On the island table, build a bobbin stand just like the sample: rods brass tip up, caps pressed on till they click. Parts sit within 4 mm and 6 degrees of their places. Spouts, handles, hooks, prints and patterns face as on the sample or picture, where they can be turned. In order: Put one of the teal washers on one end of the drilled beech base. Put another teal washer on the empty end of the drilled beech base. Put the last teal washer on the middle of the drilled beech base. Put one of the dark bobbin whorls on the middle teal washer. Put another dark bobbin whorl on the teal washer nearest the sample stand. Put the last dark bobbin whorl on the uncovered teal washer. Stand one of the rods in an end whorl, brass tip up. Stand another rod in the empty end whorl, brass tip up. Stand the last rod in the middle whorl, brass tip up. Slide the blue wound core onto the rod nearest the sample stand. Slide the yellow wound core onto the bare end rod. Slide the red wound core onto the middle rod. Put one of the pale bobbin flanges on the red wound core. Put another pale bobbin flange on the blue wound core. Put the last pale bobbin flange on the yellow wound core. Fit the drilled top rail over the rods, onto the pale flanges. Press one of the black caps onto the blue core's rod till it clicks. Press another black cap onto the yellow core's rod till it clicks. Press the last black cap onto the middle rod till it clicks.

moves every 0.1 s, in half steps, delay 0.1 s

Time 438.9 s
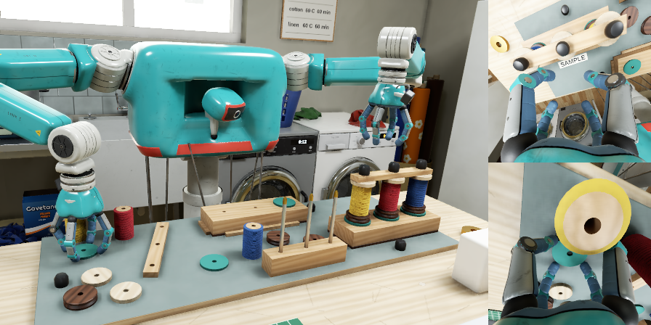C516 R424599422500600500600500498052t500469624i532500623m500534624r467500623e361518445 L585546474500600500436500423061t500537623i537500623m500463623r463500623e616510537

Rt500505498i493500498m500492498r507500498
Rt500507497i491500497m500490497r509500497
hold
Ri492500498
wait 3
R500498502
R500496502
hold
hold
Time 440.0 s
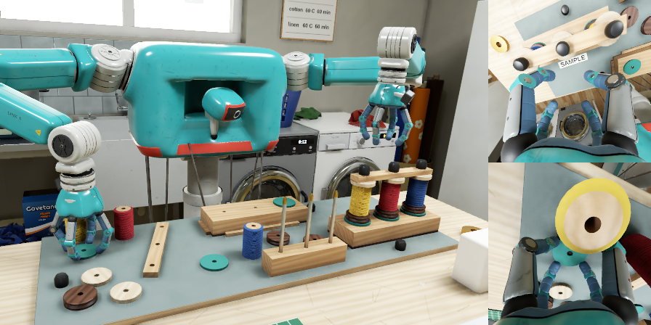C516 R424599422500600500600500499048t500471623i530500623m500532623r469500623e361518445 L585546474500600500436500423061t500537623i537500623m500463623r463500623e616510537

Rt500504499i493500499m500492498r507500499
Rt500504499i492500498m500492498r508500498
Rt500505499i491500498m500491498r509500498
Rt500506499i489500497m500490497r511500497
Rt500507498i488500496m500488496r512500496
Ri487500495m500487495r513500495
hold
R498498500
R498494500
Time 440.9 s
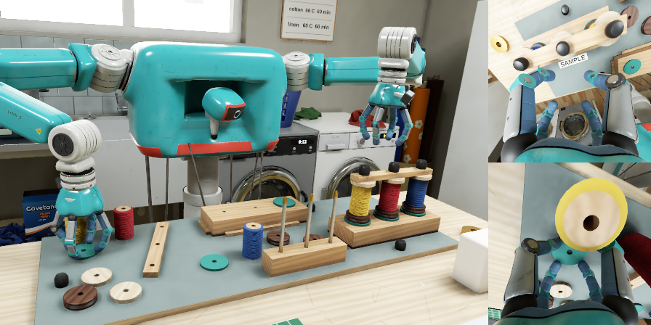C516 R425598422500600500600500499041t500474622i528500623m500529622r472500622e361518445 L585546474500600500436500423061t500537623i537500623m500463623r463500623e616510537

R498486502
R500478502
R502470502
R502464504
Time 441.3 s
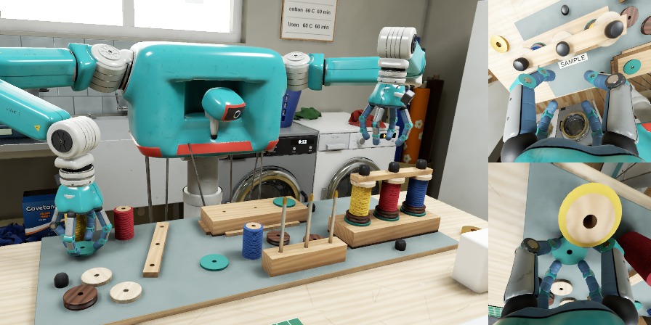C516 R424596422500600500600500499041t500474622i528500623m500528622r472500622e361517445 L585546474500600500436500423061t500537623i537500623m500463623r463500623e616510537

R504458504
R510452506
R518448510
R528448515
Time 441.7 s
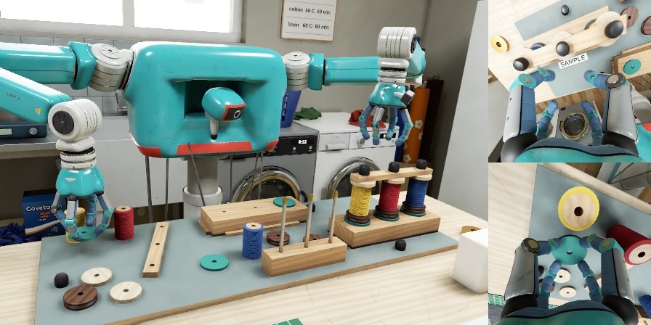C516 R426587423500600500600500498041t500474622i528500623m500528622r472500622e360513446 L585546474500600500436500423061t500537623i537500623m500463623r463500623e616510537

R541454521
R555462527
R569470532
R577478538
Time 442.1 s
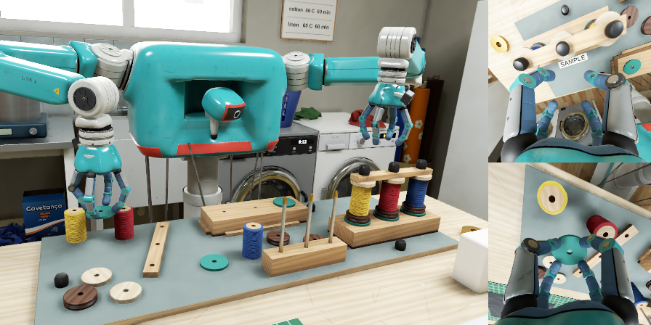C516 R435577427500600500600500498041t500474622i528500623m500528622r472500622e365511442 L585546474500600500436500423061t500537623i537500623m500463623r463500623e616510537

R583486540e575512454
R589490542e587510456
R593494544
R593498544
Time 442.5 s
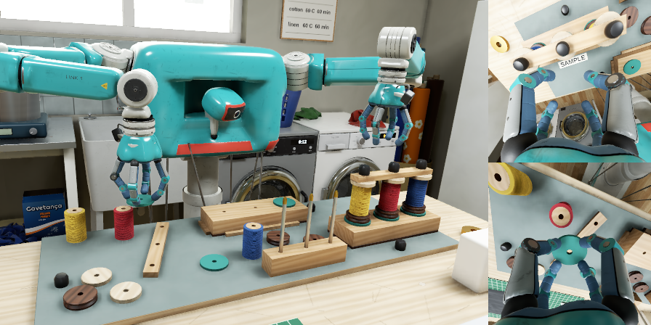C516 R454574435500600500600500498040t500474622i528500622m500528622r472500622e382514432 L585546474500600500436500423061t500537623i537500623m500463623r463500623e616511537

R593502544
R593504546
R593506544
R589506542
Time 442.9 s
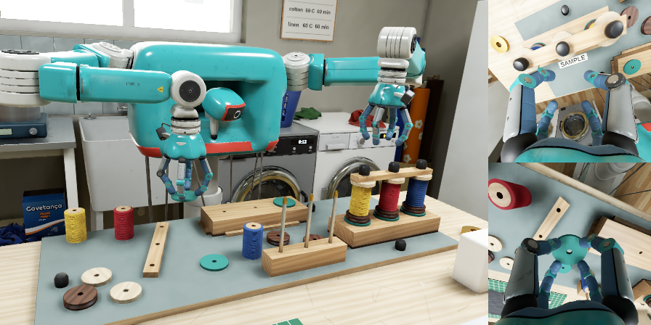C516 R475575445500600500600500498040t500474622i528500622m500528622r472500622e405518427 L585546474500600500436500423061t500537623i537500623m500463623r463500623e616511537

R577504538
R561504532
R541504521
R522504513
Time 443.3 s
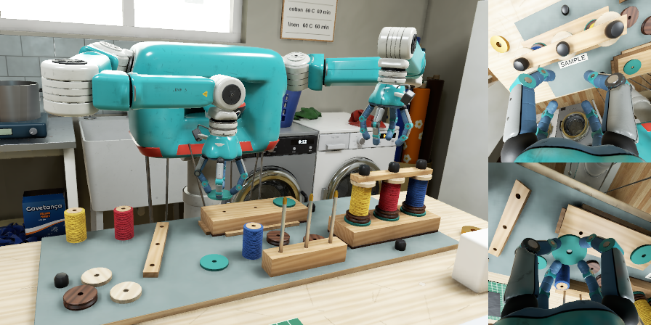C516 R492577453500600500600500498040t500474622i528500622m500528622r472500622e425521427 L585546474500600500436500423061t500537623i537500623m500463623r463500623e616511537

R508502506
R502500502
hold
hold
